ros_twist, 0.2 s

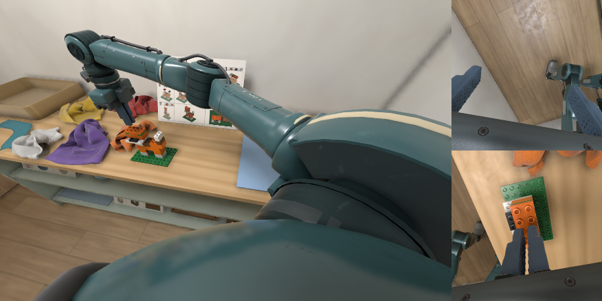R 619 -116 166, 0 -1 -100, 56 -83 1, 6. L 336 469 225, 0 0 -100, 0 -100 0, 110. Base. Head -44 46. Camera 87 -56 464, 50 -48 -72, -69 -72 0

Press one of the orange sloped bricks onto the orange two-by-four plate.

right_twist: {linear: {x: 0.000, y: 0.000, z: 0.000}, angular: {x: 0.00, y: 0.00, z: 0.00}}
right_gripper: {position: 0.008}
left_twist: {linear: {x: 0.000, y: 0.000, z: 0.000}, angular: {x: 0.00, y: 0.00, z: 0.00}}
left_gripper: {position: 0.110}
cmd_vel: {linear: {x: 0.000, y: 0.000}, angular: {z: 0.00}}
head: {pan: 0.00, tilt: 0.00}
